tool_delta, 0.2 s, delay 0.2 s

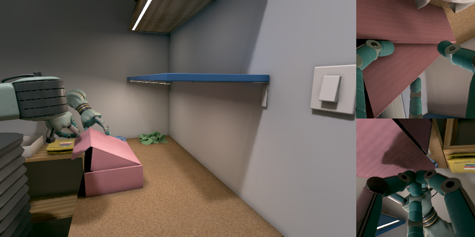R -418 219 881, 19 67 71, -87 -22 44, 0, tips 0 -8 147, 6 3 147, -6 3 147. L -344 266 1009, 62 74 -27, 27 12 95, 65, tips 0 41 147, 35 -21 147, -35 -20 147. Base. Camera 385, 0 17 99, 100 -1 0

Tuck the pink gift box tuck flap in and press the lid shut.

R501496505500500500501t500504498i493496497m507496497 L502500503500500500505t500499500i509497501m502500500 B500500500
